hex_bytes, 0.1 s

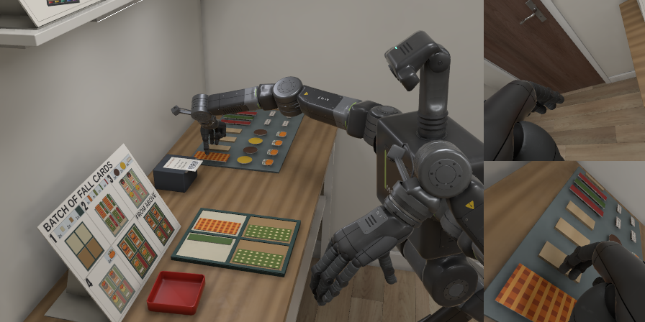R -137 868 1760, 0 100 0, 26 0 96, 67, tips 15 6 125, 24 88 125, 6 88 126, -10 41 66, -22 39 59. L 157 558 648, 0 100 0, 99 0 17, 96, tips 15 12 123, 21 -106 124, 4 -106 125, -13 -107 122, -28 -104 102. Base. Camera 1725, -1 47 88, 100 3 0

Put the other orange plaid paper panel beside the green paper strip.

8017F68738008008004EC800800800800800800800800800800800800800800800800800800800800800000800800800800800800800800800800800800800800800800800800
